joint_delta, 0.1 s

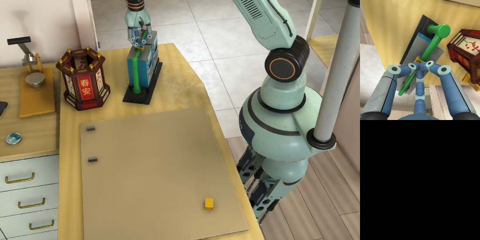R joints 37 30 88 3 60 -18, 433 -325 210, -1 0 -100, 94 -35 -1, 0, tips 0 -7 144, 6 3 144, -6 4 144. Torso joints 316. Base. Camera 524 940 1046, -14 -70 -70, -98 19 1

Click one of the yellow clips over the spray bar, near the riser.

R501498498501502499500t500503500i495497498m505497498 B500500500
